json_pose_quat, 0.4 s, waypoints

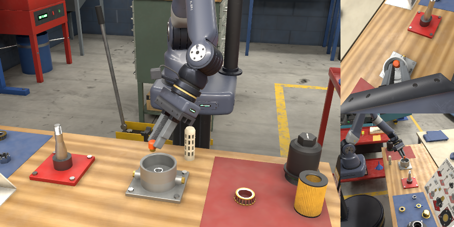R 531 10 115, 38 -44 -81, -75 -66 1, 18. Base. Camera 1257 191 540, -89 -18 -43, -20 98 0
{"arm": {"position": [0.531, 0.010, 0.115], "rotation": [0.129, 0.869, -0.389, 0.276], "gripper": 0.018}, "base": [0.000, 0.000, 0.000]}

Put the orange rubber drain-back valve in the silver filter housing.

{"arm": {"position": [0.538, 0.022, 0.103], "rotation": [0.122, 0.868, -0.393, 0.277], "gripper": 0.000}}
